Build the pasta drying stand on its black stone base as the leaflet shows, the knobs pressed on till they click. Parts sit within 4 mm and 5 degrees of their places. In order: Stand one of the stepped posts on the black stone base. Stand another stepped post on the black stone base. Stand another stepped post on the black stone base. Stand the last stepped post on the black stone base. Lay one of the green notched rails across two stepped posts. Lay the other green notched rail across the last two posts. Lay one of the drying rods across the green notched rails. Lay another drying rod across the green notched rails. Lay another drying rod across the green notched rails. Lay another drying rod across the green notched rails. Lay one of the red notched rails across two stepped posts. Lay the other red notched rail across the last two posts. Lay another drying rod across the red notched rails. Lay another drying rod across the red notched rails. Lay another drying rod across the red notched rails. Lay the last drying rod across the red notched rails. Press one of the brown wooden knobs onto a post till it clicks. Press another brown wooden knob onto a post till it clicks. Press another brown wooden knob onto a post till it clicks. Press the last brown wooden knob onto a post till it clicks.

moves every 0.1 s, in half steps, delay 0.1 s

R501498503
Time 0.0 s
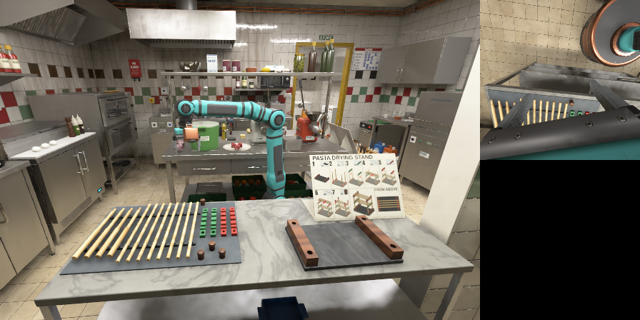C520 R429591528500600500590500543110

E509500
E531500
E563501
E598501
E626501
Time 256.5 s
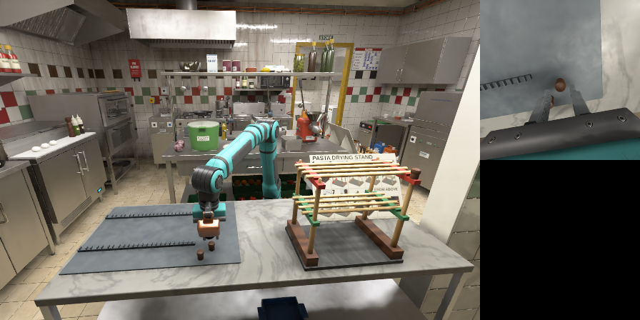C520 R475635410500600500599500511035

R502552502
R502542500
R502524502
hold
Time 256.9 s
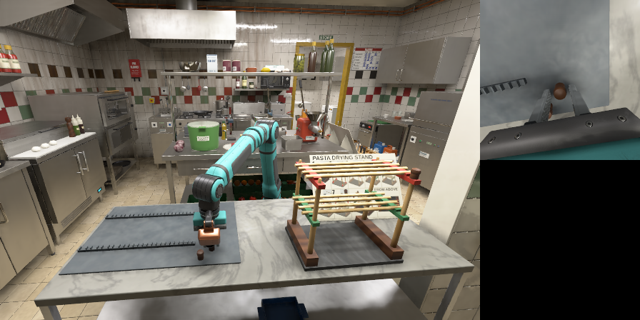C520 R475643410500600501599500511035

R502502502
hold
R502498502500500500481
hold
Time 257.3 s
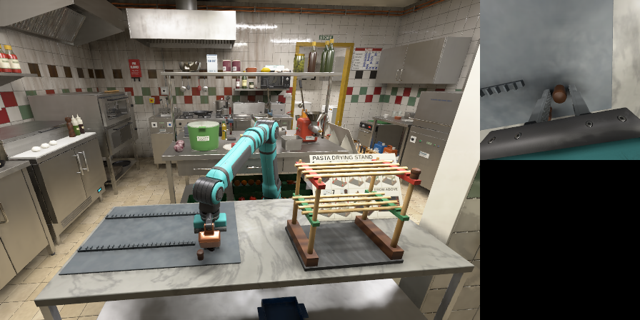C520 R475645410500600500599500511034

hold
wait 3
R500482502
R500466502
R502438502
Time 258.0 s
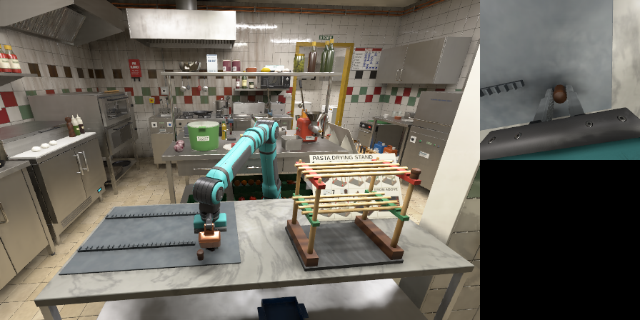C520 R475645410500600501599500511024

R510414505
R531394509
R553380512
R575376516
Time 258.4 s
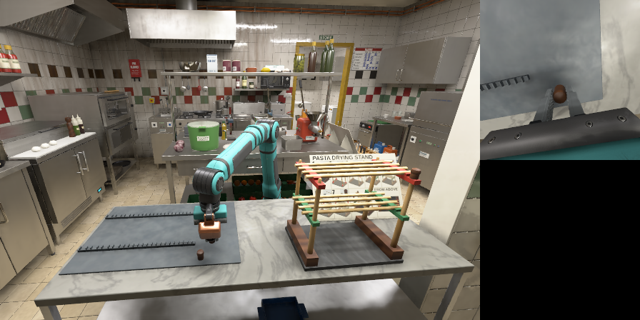C520 R476634410500600501599500511024

R587376518
R593378518
R595380519
R597382519
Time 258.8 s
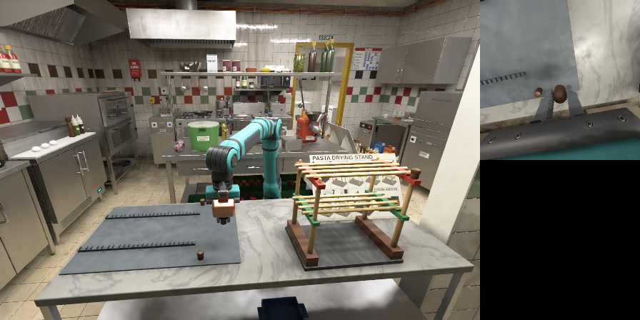C520 R488615412500600500599500511024

R598384521
R600386521
R602388523
R604388522
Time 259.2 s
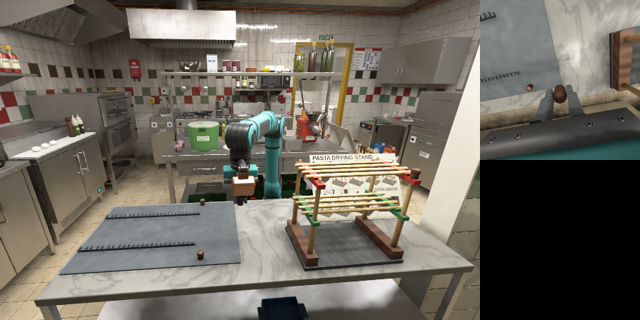C520 R505595415500600500599500511024

R606390522
R610392522
R612396524
R614400525
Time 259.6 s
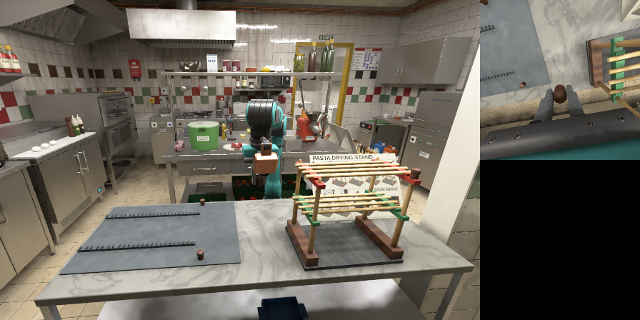C520 R519581418500600500599500511024

R618406525
R624414526
R630422526
R636436529
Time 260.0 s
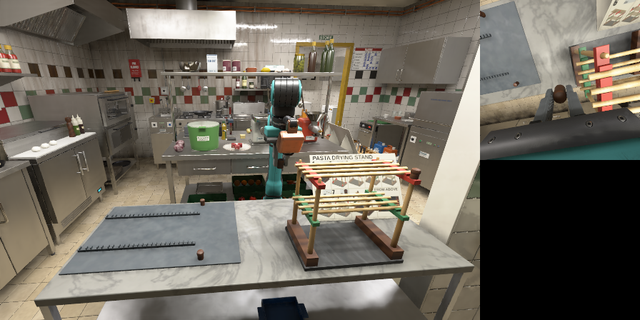C520 R540564421500600500599500511024

R640448530
R643466532
R645480534
R647492536
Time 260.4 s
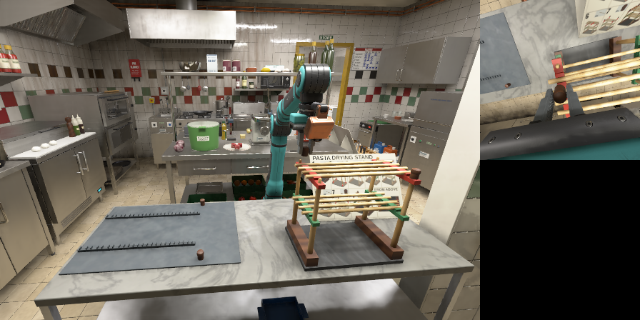C520 R561557425500600501599500511024

R649498539
R649502539
R648502541
R648504541
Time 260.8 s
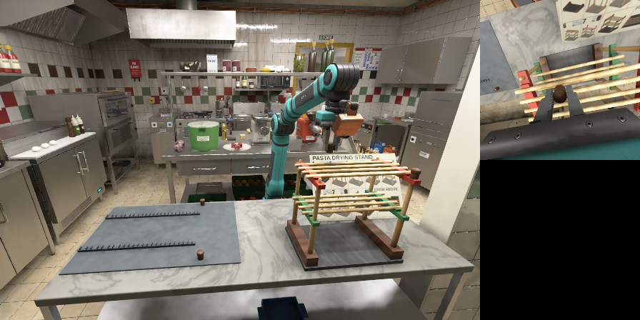C520 R584557431499600500599500511024

R646504540
R646506540
R646506540
R641506538
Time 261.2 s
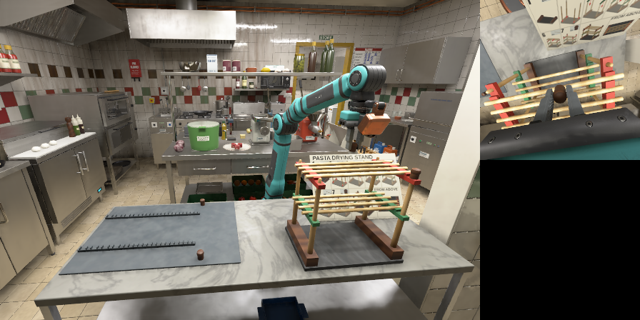C520 R604557436499600500599500511024

R631504537
R605502530
R576500522
R543500515
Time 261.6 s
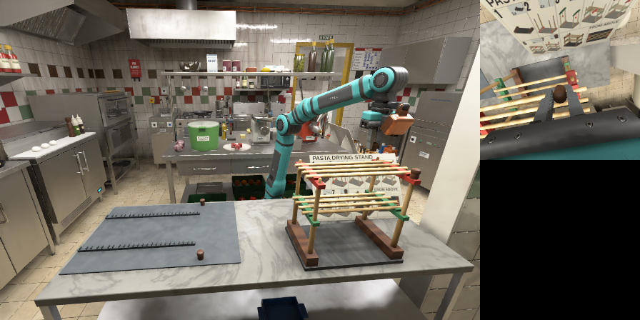C520 R626559442499600500599500511024

hold
hold
hold
hold
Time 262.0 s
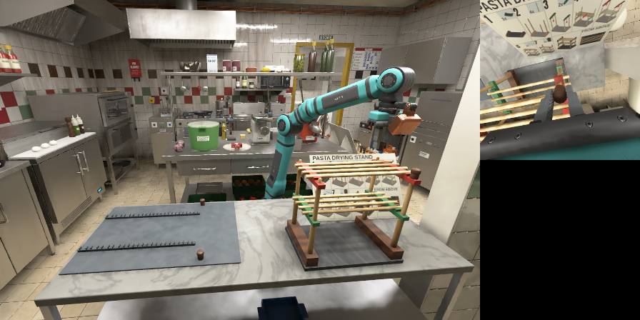C520 R630559443500600501599500511024

hold
hold
hold
R496498502
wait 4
R498508500
R498516500
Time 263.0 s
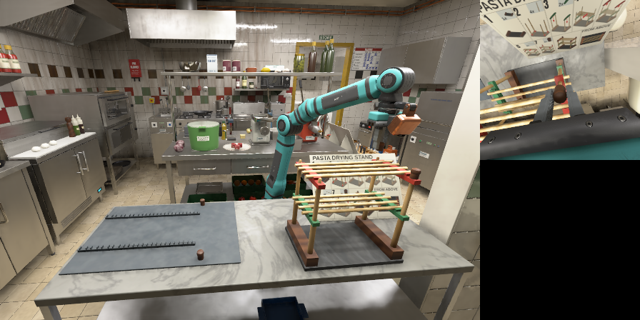C520 R630559443500600501599500511024

R498524500
R498526500
R498524502
R498522502
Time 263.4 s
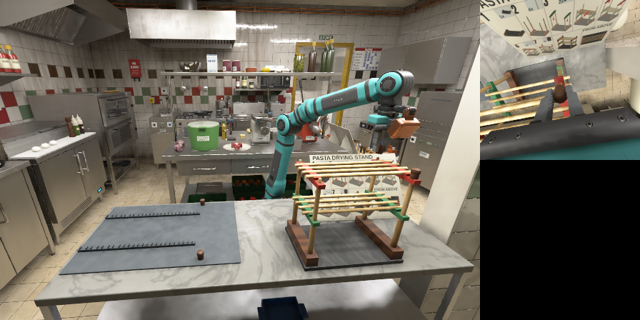C520 R630562442500600501599500511024

R498520502
R498518502
R498520502
R500522502
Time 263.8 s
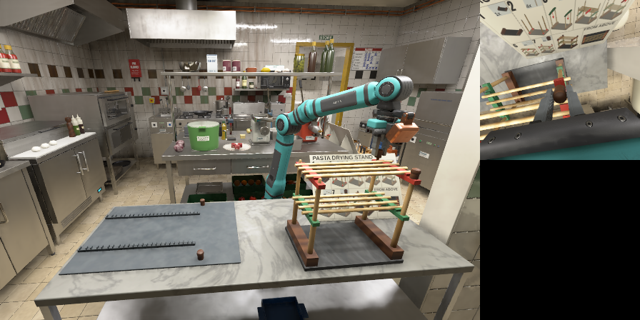C520 R629566442500600501599500511024

R500522502
R500520502
hold
R498514500
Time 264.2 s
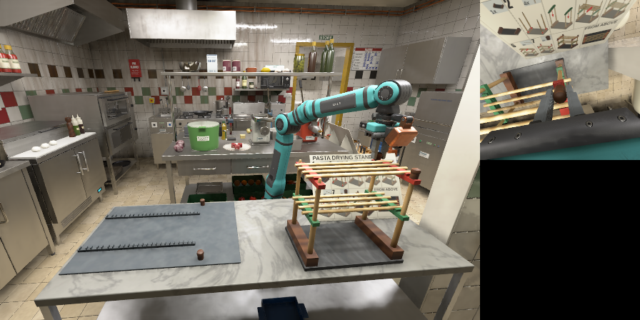C520 R629569443500600500599500511024

hold
hold
R500512500
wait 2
R500506500
R500502500
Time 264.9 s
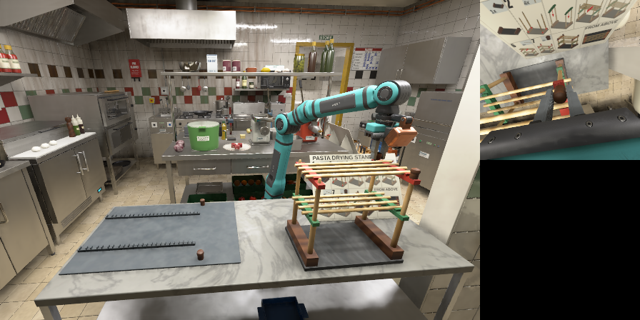C520 R629569443500600500599500511024

R500496500
R500492502
R500490502
hold
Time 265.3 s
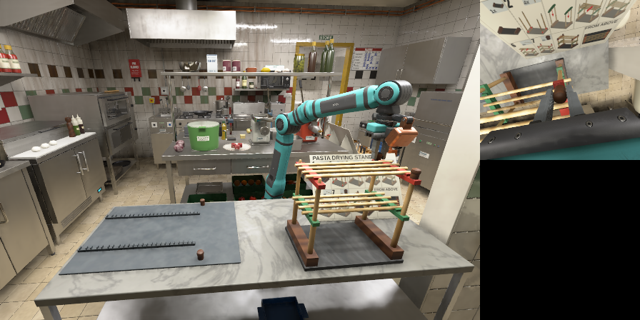C520 R630569442500600501599500511024

R498492504
hold
hold
R498500502
R500504502500500500511
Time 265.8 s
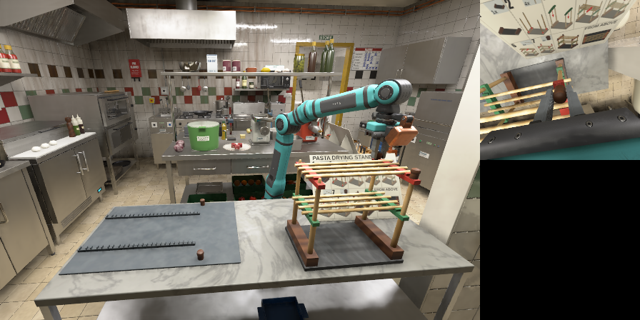C520 R629568442500600501599500511024

hold
R500502502
hold
hold
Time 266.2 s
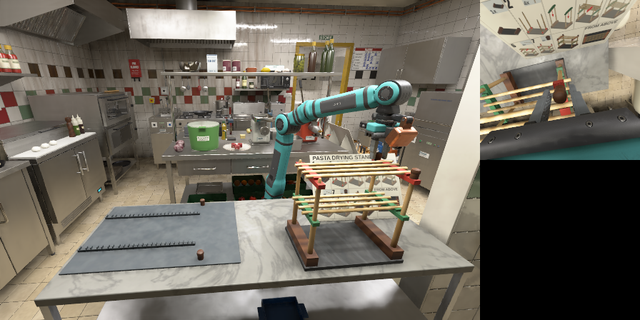C520 R630569442500600501599500511035

hold
R498484502
R496468502
R480446498
R459432491
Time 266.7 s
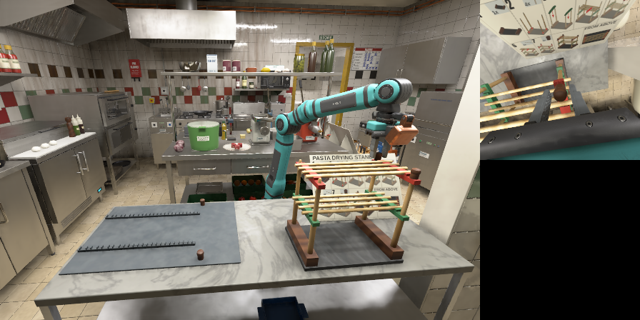C520 R629565442500600501599500511035

R421436483
R388450476
R362466471
R353478468
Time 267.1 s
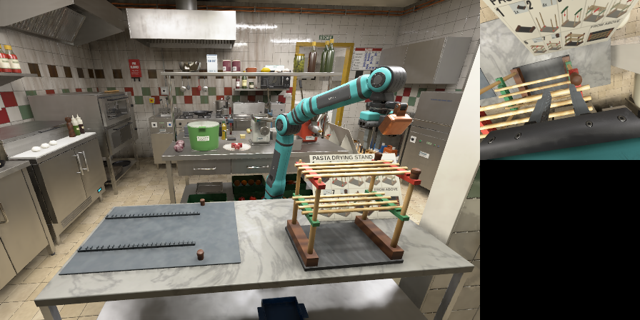C520 R618558439500600501599500511035

R349484465
R349490465
R349494465
R349498465
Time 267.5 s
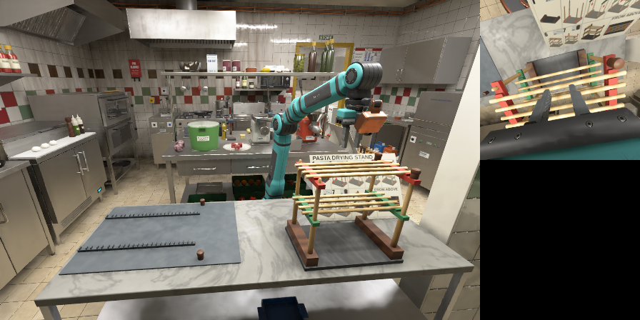C520 R595555434501600501599499511035

R349504467
R349508465
R349512467498500502500
R349518467
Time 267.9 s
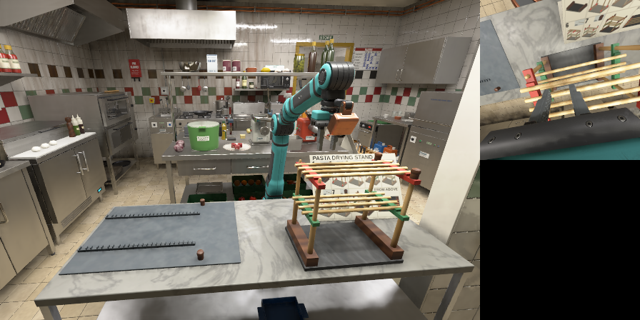C520 R569557427501600501599499511035

R351524467
R353530468498500502500
R357540468
R358550470496500502500
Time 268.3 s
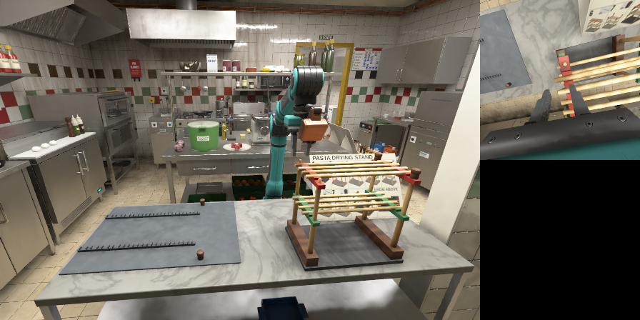C520 R548560423501600500599499511035

R364564471
R370574472496500502500
R378586475496500502500
R386596475496500502500
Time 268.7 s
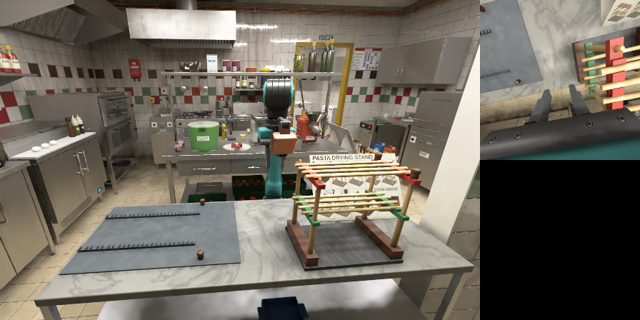C520 R525572417501600498599499511035

R394604478494500499500
R400610479
R404616479494500499500
R408618480
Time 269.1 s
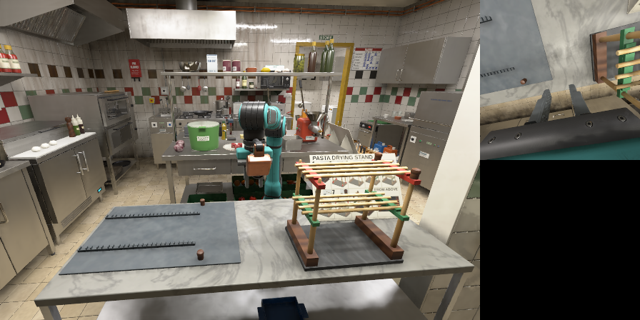C520 R511587414501600496599499511035

R408618478496500502500
R406616476496500502500
R402612473496500502500
R399608471
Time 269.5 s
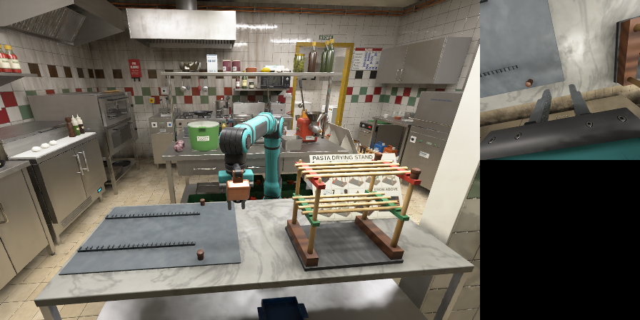C520 R496605410501600494599499511035

R395604470496500502500
R395600468
R395596468
R401586469
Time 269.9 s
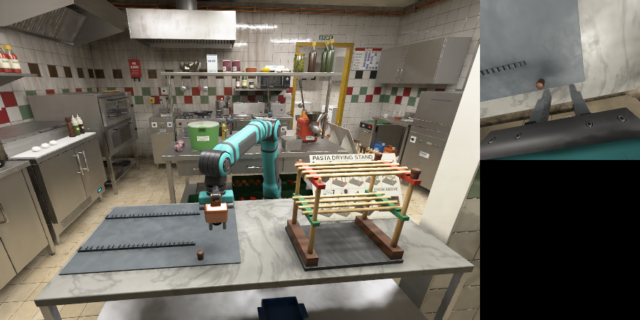C520 R480622405501600492599500511035

R420570475498500500500
R441548483
R467526492
hold
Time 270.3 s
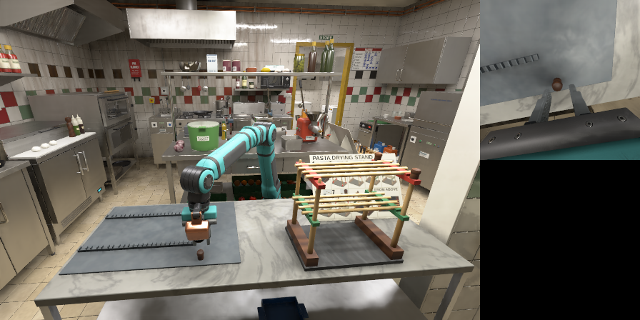C520 R467633400502600492599499511035

hold
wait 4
R504496502
hold
hold
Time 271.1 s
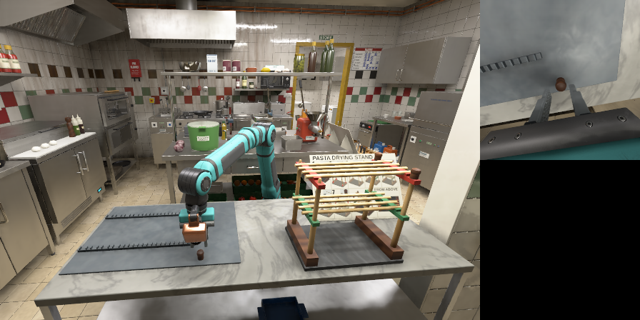C520 R466634400501600492599500511035

hold
hold
R502506502
R502518500
R502538498
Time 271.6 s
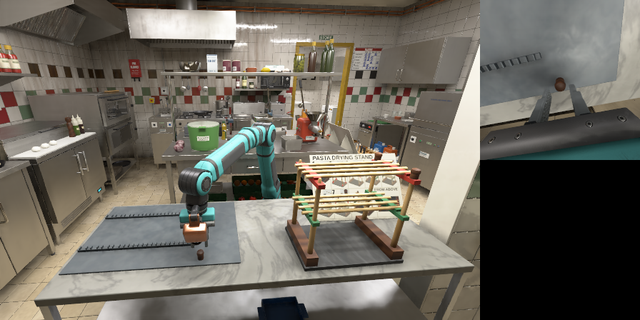C520 R466634400501600492599500511035

R502550496
R503550494
R502542496
hold
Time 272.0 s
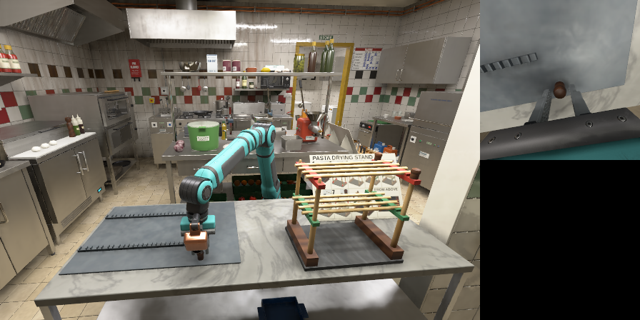C520 R467642399501600492599499511035

hold
hold
hold
R502498502500500502481
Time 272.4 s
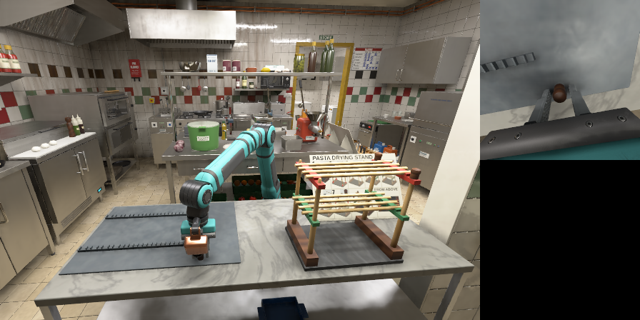C520 R467644399501600492599500511035

hold
hold
hold
hold
hold
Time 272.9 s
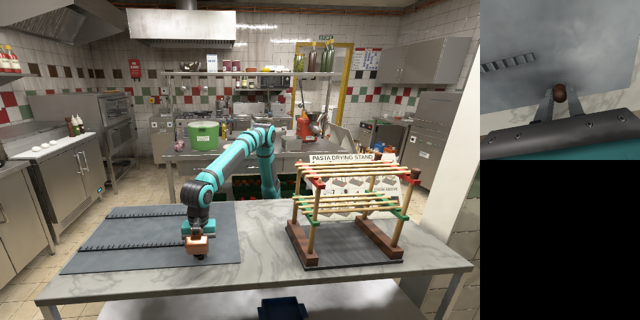C520 R467644399501600492599500511024

R500484504
R500466504
R504438504
R511412505
R534392504
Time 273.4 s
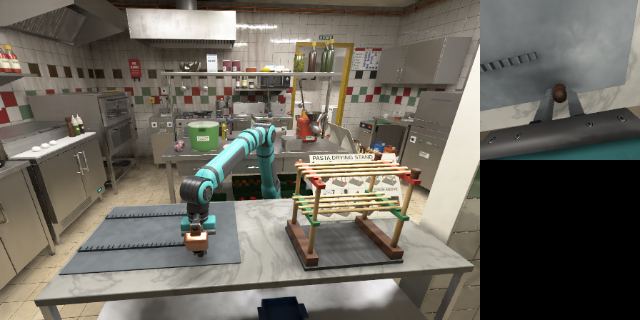C520 R467640399501600492599500511024

R560384503
R584382501
R599384499
R605386499
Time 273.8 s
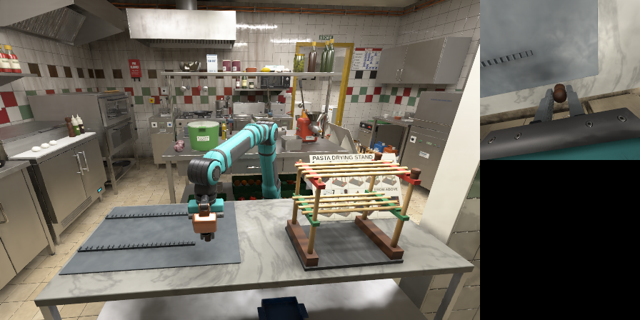C520 R478620399500600492599501511024

R609386498
R611390498
R611390498
R613390498
